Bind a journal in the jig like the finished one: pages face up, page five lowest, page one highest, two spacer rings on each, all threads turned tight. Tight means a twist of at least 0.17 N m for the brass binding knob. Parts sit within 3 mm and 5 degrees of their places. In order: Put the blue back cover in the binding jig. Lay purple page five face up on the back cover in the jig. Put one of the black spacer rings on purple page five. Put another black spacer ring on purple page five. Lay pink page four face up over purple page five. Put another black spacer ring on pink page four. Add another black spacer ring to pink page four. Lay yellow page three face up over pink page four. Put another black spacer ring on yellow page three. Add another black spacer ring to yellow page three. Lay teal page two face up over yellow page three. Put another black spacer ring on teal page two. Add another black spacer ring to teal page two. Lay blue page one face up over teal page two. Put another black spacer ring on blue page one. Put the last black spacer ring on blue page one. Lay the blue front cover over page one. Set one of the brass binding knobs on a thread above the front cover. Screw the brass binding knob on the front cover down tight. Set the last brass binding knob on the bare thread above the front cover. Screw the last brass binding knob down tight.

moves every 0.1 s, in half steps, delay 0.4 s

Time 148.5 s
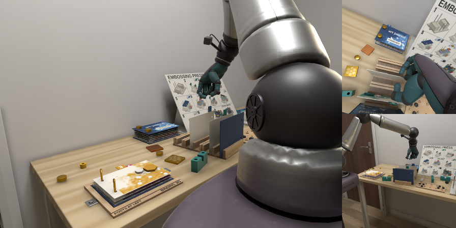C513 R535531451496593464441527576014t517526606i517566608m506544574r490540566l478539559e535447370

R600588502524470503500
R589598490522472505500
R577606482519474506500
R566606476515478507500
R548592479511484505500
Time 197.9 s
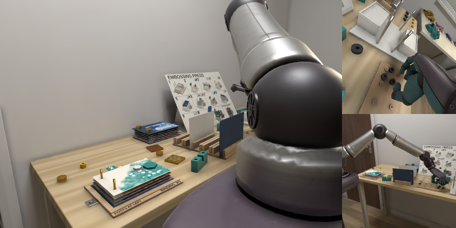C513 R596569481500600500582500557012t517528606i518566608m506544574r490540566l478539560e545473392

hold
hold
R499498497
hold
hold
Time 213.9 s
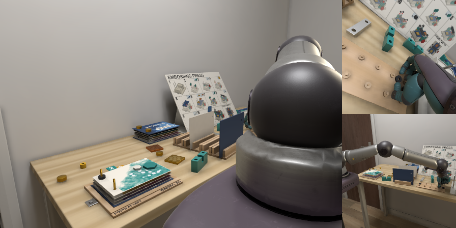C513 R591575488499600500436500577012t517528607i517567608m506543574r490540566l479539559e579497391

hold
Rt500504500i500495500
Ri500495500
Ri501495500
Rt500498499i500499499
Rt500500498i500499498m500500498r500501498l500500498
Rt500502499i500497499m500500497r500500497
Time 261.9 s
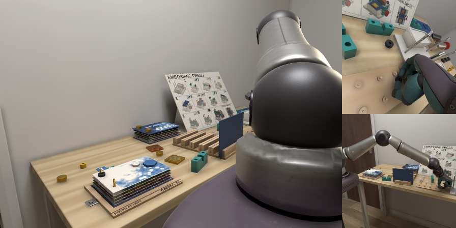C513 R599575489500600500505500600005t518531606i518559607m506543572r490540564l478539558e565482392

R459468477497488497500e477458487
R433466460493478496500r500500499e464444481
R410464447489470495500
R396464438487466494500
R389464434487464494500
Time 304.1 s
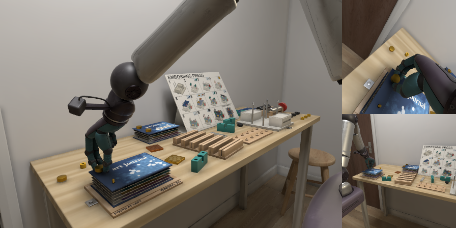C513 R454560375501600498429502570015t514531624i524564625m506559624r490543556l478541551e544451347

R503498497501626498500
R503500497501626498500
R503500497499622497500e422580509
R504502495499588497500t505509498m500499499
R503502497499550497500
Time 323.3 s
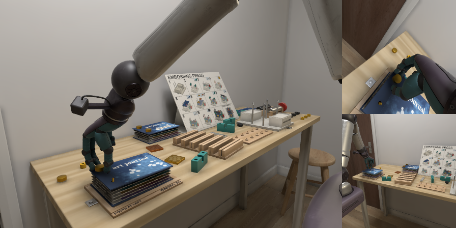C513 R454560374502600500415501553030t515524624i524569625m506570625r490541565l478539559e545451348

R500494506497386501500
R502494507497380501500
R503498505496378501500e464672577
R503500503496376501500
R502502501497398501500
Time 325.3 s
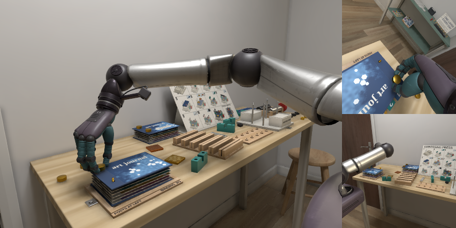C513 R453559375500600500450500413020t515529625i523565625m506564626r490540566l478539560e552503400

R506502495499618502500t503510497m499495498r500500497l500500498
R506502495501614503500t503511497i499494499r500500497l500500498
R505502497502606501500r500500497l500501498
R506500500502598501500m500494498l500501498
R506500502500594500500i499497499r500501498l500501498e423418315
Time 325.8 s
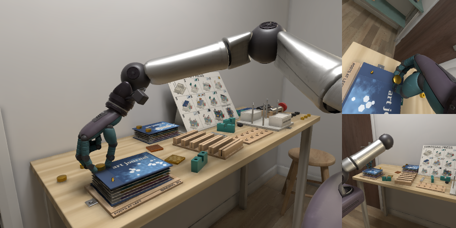C513 R453560375501600500408501460018t514530624i524562625m507563625r490540562l479539556e562485395

R506498502502592501500
R506498502502594501500
R504498501503600499500t504509498i499496499m500494498r499501499l500501499e438494389
R504498501503610499500m500493498
R502498501503618499500
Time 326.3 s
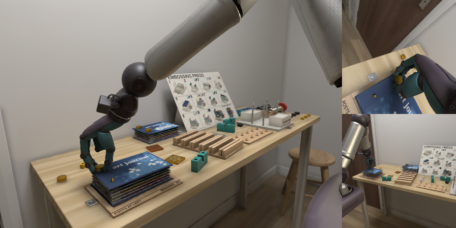C513 R453560374500600499406501534016t513531624i524560625m506564625r490540558l479541553e550454359

R503498499503624499500r500501499
R503498499503626499500
R501498496501626498500
R501498496501626498500e414570494
R501500498501626498500
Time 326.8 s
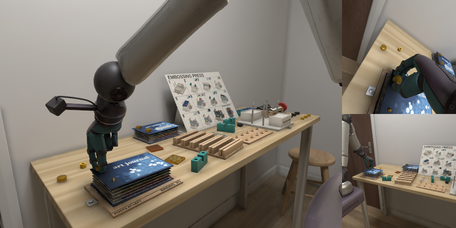C513 R453560374500600499453501588017t515531624i524561625m506563625r490542557l478542551e537452337

R501498498501612498500
R503498499500576500500
R503498497500538500500
Rt502508498i499497499m500496498r500501500
Rt501507498
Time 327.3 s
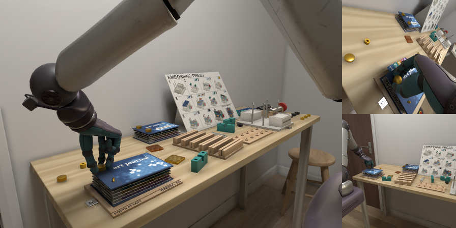C513 R453560374500600500542500591017t515531624i524561625m506563625r490542556l478542551e520464332

hold
Rt501506499m500497499
R502496501500496500500t500503500i500499500m500498500
R502496501500492500500t500499500i500501500m500501500
R503496499500476500500t500498500i500503500m500502500
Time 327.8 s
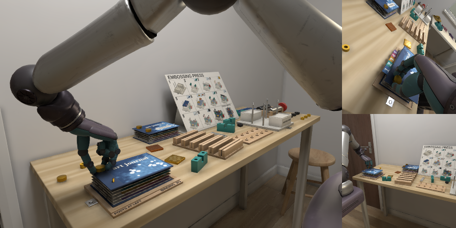C513 R453560374500600500570500572017t516530624i524561625m506563625r490543556l478542551e514471333

R503496499500456500500t500496500i500504500m500504500
R504496499500426500500t500494500i500507500m500506500r500499502l500499501
R504496499500398500500t500496500m500504500r500498506l500499503
R504496499500378500500r500499504l500499503e582428506
R504496499500370500500r500497504l501499506
R506498500500366500500r500498504
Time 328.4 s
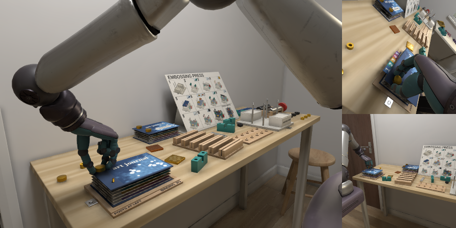C513 R453560374500600500561500580023t515528625i524564626m506566626r490543556l478542551e516469333

R507498498499366502500l501499504
R507498498499372502500
R505498497499382502500r500501501
R504498501499392502500r500501501
R503498503499400502500r500501501
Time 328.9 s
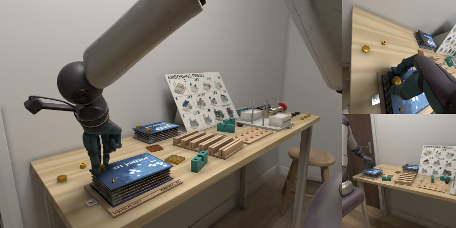C513 R453559374501600500482500598031t515524625i524570626m506570626r490539563l479540558e532455334

R503498505499408502500
R503496505499410502500i499500500e580566682
R501496503497404501500
R501494504497398501500
R500494506497388503500m501500500
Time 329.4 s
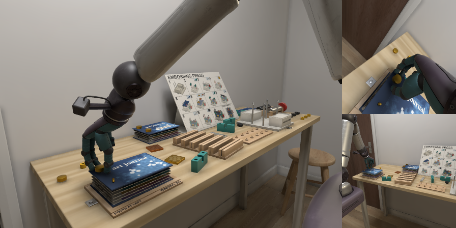C513 R454560373501600500414501551031t515523625i524570626m506570626r490540565l479539559e546451348

R502494507497378503500i501500500
R502494507496370501500
R502498507496366501500
R501502503496392501500
R502502501496432501500
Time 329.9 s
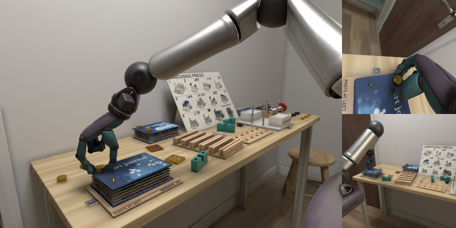C513 R454560373501600501402502482031t515523625i523570625m506570625r490540566l479539559e561472386

R504500499e477532501
hold
hold
hold
R501498498t500506500i500495500m500495500
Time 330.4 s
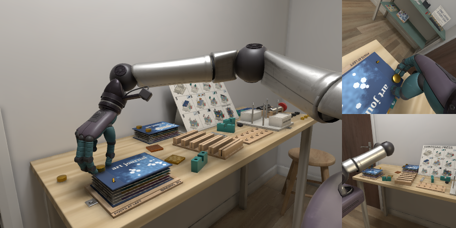C513 R453560375500600500446500416031t515523625i524570625m507570625r490540566l479539559e554501400

hold
R501498496500502500500t500506500i500495500m500494500
R503498499500508500500t500505500i499500500m500499500
R503498499500518500500t500502499i500498499m499498499
R504498501502534501500t500506498i500496499m499497498r500500499l500500499
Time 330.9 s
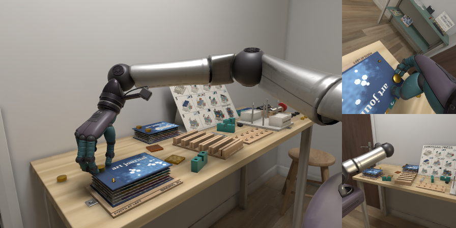C513 R454559375500600500450500414029t515525625i524569625m507569626r490540566l479539559e553503400

R503498499502564501500t501509497i499494499m500494498r500500497l500500497
R503498499502592501500t501510497
R503498499500612500500i499494498r500500497l501501497e548372454
R503500497499620502500r500500497
R503502497499616502500l501501498
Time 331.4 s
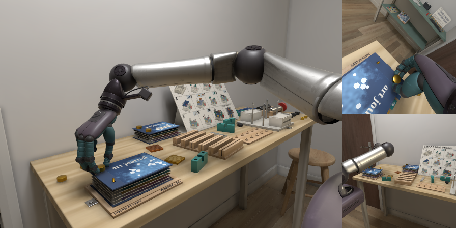C513 R454559374500600500442500419019t515530624i524565625m506565625r490540565l479539559e555501400

R503502497499610502500i499495499r500500497l500500498
R505500497499602502500
R504500499499594502500t504511497r500501497l500500498
R504500499502590501500e424426319
R504498501502592501500
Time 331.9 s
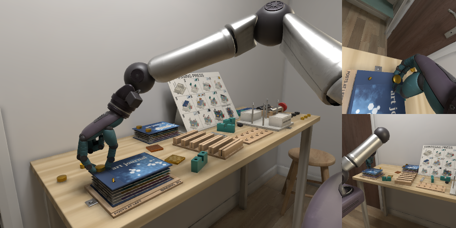C513 R454560374501600500402501480017t514531624i524563625m507563625r490540561l479540555e561474388

R502498501502594501500m499495498r499501499l500501499
R502498501502600501500
R500498500503610499500
R500498500503618499500r500501499l500501499
R500498500503622499500e426540461
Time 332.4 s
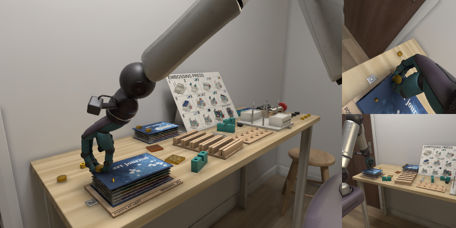C513 R454560374500600499412501547017t515531624i524563625m507564625r491541557l479540552e547452351

R500498500503624499500
R500498500501624498500
R501498498501624498500
R501498498500624500500
R501498498500612500500
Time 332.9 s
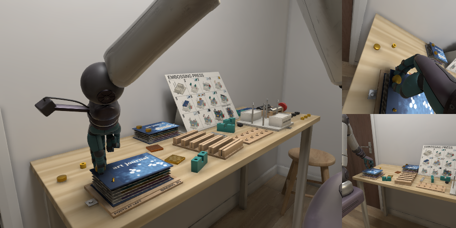C513 R454560374499600500472500596017t515531624i524563625m506563625r490542556l478542551e533454333

R501498498498576499500
hold
hold
hold
hold
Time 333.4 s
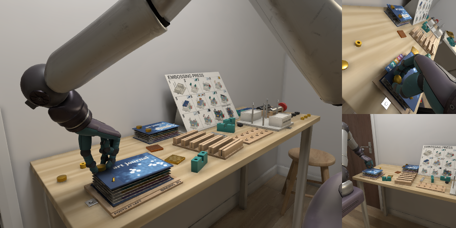C513 R453560374499600501557500582017t515531624i524563625m506563625r490543556l478542551e517467331

R502498501500496500500t501506498i499497499m500497499
R502496501500488500500t500502500i500499500m500499500
R502494501500470500500t500498500i500502500m500502500
R503494499500448500500t500497500i500504500m500504500e530464497
R504496499500418500500t500496500i500505500m500505500
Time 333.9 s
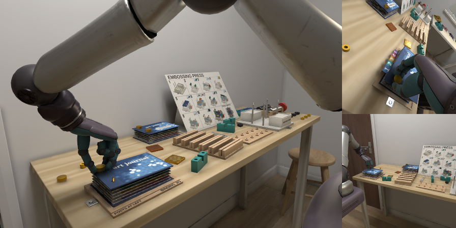C513 R453560374500600500569500572017t516531624i524563625m506563625r490543556l478542551e514471332

R504496499500392500500
R506498500500374500500t500497500r500498503l500499501
R505498497500366500500m501501500r500498506l501498505
R506498500500364500500t500498500r500498506l500498504
R505498497499366502500i500501500r500500503l500499506e581456544
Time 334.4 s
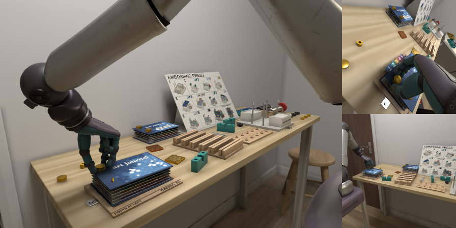C513 R453559374500600500541500591026t515527624i524568625m506568625r490543556l478542551e519466332

R504498499499376502500m500501500r500500502l500499504
R504498499499388502500r500500502l501499503
R504498501499398502500r500500502l501500501
R504498501499406502500r500500502l501500501
R503498503499412502500i499500500r500500502
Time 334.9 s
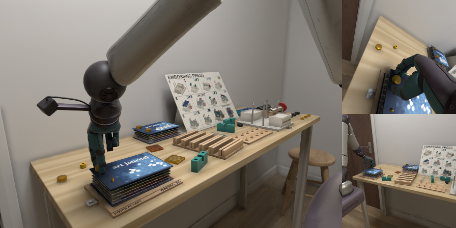C513 R454559374501600500449501586030t515524624i524570625m506569625r490540562l478540557e536453335

R501498503499412502500e579570679
R501496504497408501500i500499500
R501494504497400501500
R502494507497390503500
R502494507497378503500
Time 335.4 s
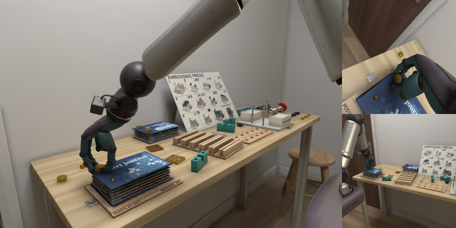C513 R454560374501600501405501531031t515524624i523570625m506570625r490540565l479539559e549453356

R502496507496370501500
R503500505496366501500
R502502501496392501500
R503502499496434501500
Re474534502
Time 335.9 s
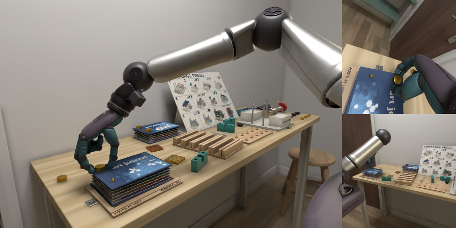C513 R454559374501600502411501455031t515524624i524569625m506570625r490540566l479539559e562481393

hold
hold
hold
R501500498500502500500t500504500i500495500m500496500
R499500497500504500500
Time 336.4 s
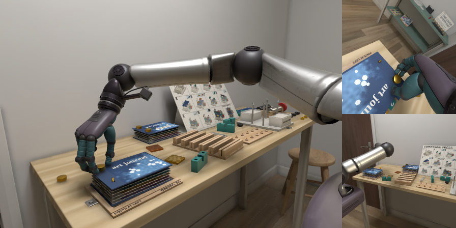C513 R454559375500600500450499414031t515524624i524569625m506570625r490540566l479539559e553502400

R499500497502508501500i500495500m500496500
R498498499502512501500t500503500i500495500m500496500
R500498500500520500500t499503500m500496500
R502500501500534500500t499504500i499500500m500496500
R504500501500564500500t500503499i499498499m500500499
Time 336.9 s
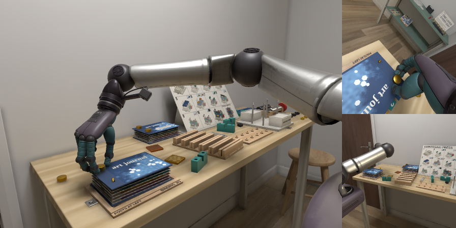C513 R453560375500600499449499414023t516527624i524565625m506566625r490540566l479539559e553503400

R504500499500592500500t502507498i499495498m500498498r500500498l500500498
R505498497500612500500r500500497
R506500495500618500500t502508498m500496499r500500497l501500497
R506502495502614501500t502509498m500495499r500500497
R505502497501608503500i499496499r500500497l501501497
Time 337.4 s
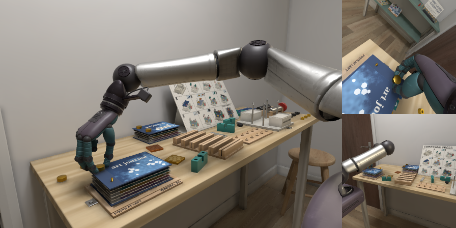C513 R453560375500600500428500431019t514529624i524563625m506564625r490540566l479539559e557499400

R504502499501600503500t503509498r500500497
R506502500499594502500t504508498r500500497l500500498e424398313
R506502500500588500500t506508498r500501497l500500498
R506500500500590500500
R506500500502594501500
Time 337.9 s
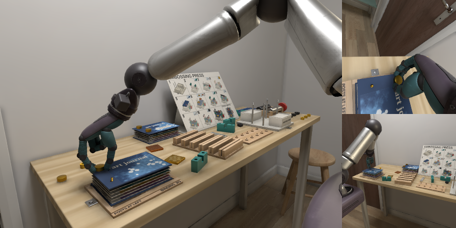C513 R453560374501600500400501504017t513531624i524561625m507565625r490540561l479540555e558466380

R504500499503602499500i499495499m499494498r499501499l500501499e436498388
R506500502503612499500t501507498
R504500501503618499500t500508498m499492497l500501499
R502496501503622499500t498508498m500493498r500501499l500501499
R502496501503622499500m500494498
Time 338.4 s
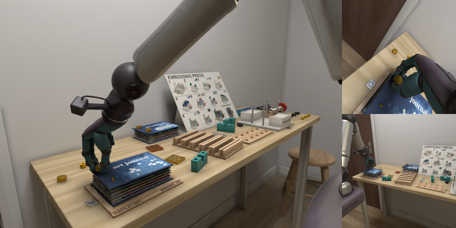C513 R453560373500600499424500564017t517531624i523561625m507565625r491541558l479540553e543451345

R503498499501624498500
R503498499501622498500e418568494
R503498497501622498500
R503498497501610498500
R504498495500574500500
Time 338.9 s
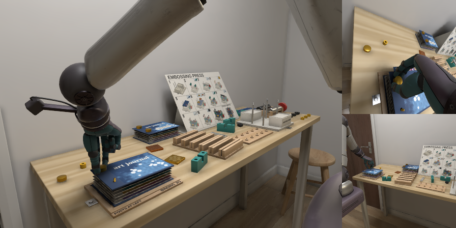C513 R453560374500600500499500600016t517530624i523560625m506563625r490542556l478542551e530456332

R503498497500538500500
Rt500509498i500499500r500501499
hold
hold
R503498499498494499500i499497499m500492497
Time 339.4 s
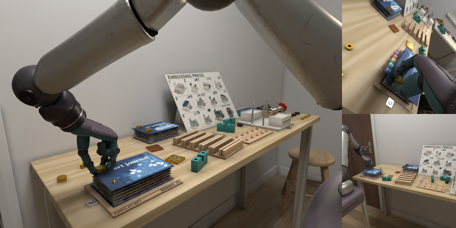C513 R453560374500600500568500574016t516531624i523559625m506564625r490542556l478542551e515470331

R502496501498486499500t500504499i500499500m500496499
R503496499500468500500t500499500i500501500m500501500
R504496499500446500500t500497500i500503500m500503500
R504494499500416500500t499496500i500504500m500504500e554444496
R506494500500392500500t499494500i500508500m500505500r500499502l500499501
R506496500500376500500m500503500r500498506l500499503
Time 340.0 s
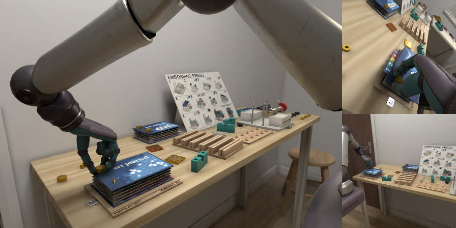C513 R453560374500600500569500573016t516531624i524560625m506564625r490543556l478542551e514471332

R506498500500368500500r500499504l501497504
R505498497500366500500t499499500r500497504l501499505
R505498497499368502500r500499505
R505498497499376502500l500500503
R504498499499386502500r500501503
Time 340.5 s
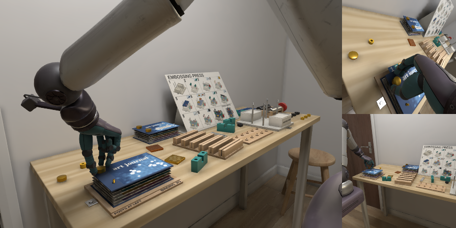C513 R453559374500600500516500599030t516524624i524569625m506570626r490542558l478541552e525460331

R504498501499396502500l500500502
R503498503499406502500r500500501e566516631
R503498503499412502500
R503496503499412502500
R501494503499408504500
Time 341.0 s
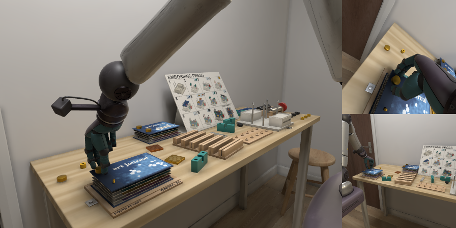C513 R454560374501600499430501572032t515523624i524570625m506570626r490540565l478539558e540451339

R501492504497400503500
R500490506497390503500
R500488508497380503500e531696656
R501490509497372503500
R502496507496368501500
